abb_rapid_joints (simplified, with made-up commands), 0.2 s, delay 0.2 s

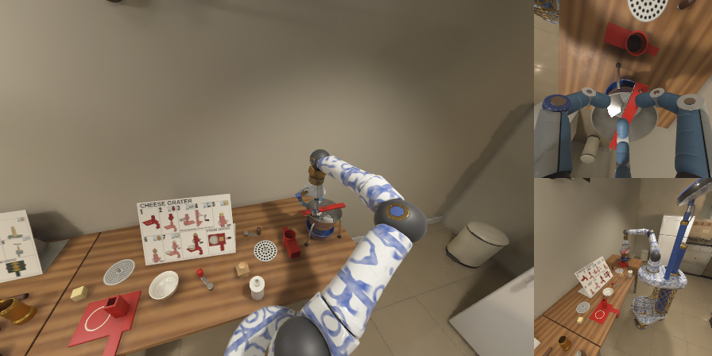R joints -91 -58 -99 86 -58 85 20, 418 -362 251, 0 -1 -100, 89 -46 0, 38, tips 0 -27 132, 24 13 133, -23 13 133. Torso joints 581. Base. Camera 16 106 823, 71 -42 -57, -51 -86 0
MoveAbsJ [-91.1,-58.2,-99.0,86.1,-58.3,84.6,20.2], v10, fine, tool0;
g_MoveTo 38.0;
Set_thumb [0.0,-27.0,132.2];
Set_index [23.7,13.3,132.8];
Set_middle [-23.3,13.3,132.6];
Set_torso [581.4];
Set_base [0.0,0.0,0.0];

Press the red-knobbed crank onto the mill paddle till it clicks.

MoveAbsJ [-92.9,-50.6,-96.5,105.7,-52.7,75.5,53.7], v400, fine, tool0;
g_MoveTo 37.7;
Set_thumb [0.0,-26.7,132.2];
Set_index [23.8,13.7,132.0];
Set_middle [-23.6,13.7,132.4];
Set_torso [580.2];
